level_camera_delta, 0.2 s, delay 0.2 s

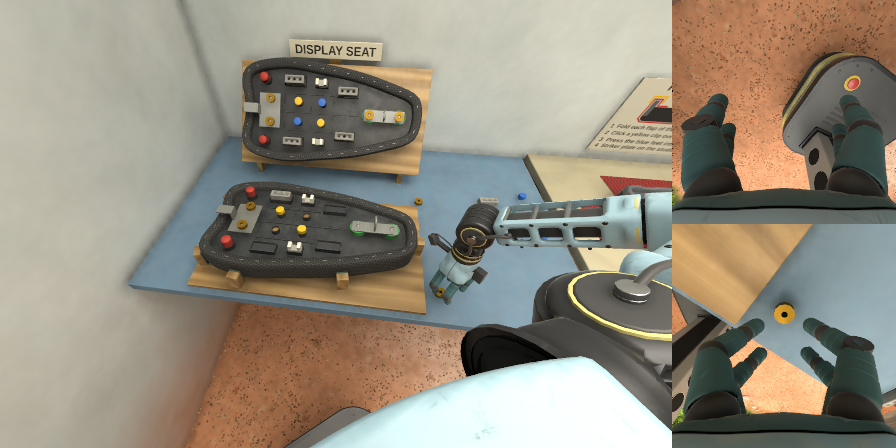R 279 615 310, 5 100 -7, 81 0 58, 39, tips 18 -28 131, 19 28 131, -19 28 131, -19 -28 131. L -286 968 -219, 0 100 0, 54 0 84, 112, tips 19 66 131, 19 -66 131, -19 -66 131, -19 66 131. Base. Head -29 50. Camera 1453, 0 77 64, 100 0 0

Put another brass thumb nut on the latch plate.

R503535498501492500501t500500500i500501500m500501500r500500500 B500500500
